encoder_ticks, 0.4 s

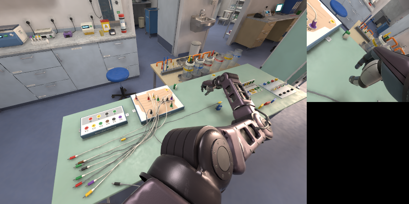R joints -50 46 75 72 71 -58 -26, 116 -710 977, -3 -9 -100, 79 -61 3, 12, tips 13 22 104, 13 56 105, 6 37 62, -9 34 55, -18 32 50. Torso joints 762. Base. Head -56 48. Camera 92 -70 1482, 37 -56 -74, -83 -55 0
1477,2575,2896,2866,2861,1393,1751,12,13,22,104,13,56,105,6,37,62,-9,34,55,-18,32,50,762,0,0,2048,1405,2589

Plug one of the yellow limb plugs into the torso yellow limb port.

1478,2516,2883,2840,2884,1428,1588,12,13,22,104,13,56,105,6,37,62,-9,34,55,-18,32,50,762,0,0,2048,1406,2589
